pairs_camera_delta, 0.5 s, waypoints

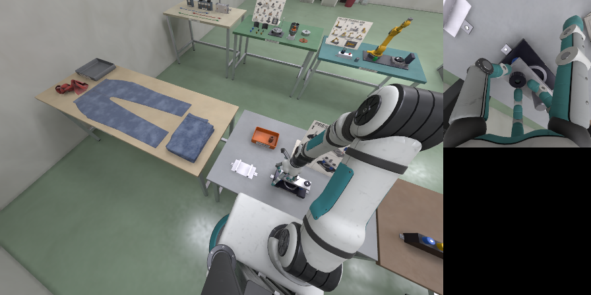R 373 155 872, 0 51 86, 83 48 -29, 42, tips 0 -30 146, 102 -33 138, 18 21 144, -15 25 146, -99 -32 140. Base. Camera 1790, 0 -51 -86

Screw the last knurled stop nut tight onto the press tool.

position x=+0 y=-19 z=-31 rotation rx=+0.0 ry=-0.1 rz=-0.1 grip=+20 thumb thumb_x=+0 thumb_y=-11 thumb_z=+1 index index_x=+9 index_y=-3 index_z=-8 middle middle_x=+6 middle_y=+11 middle_z=+2 ring ring_x=-8 ring_y=+7 ring_z=+1 little little_x=-14 little_y=-5 little_z=-10 | base forward=+0 left=+0 turn_left=+0.0
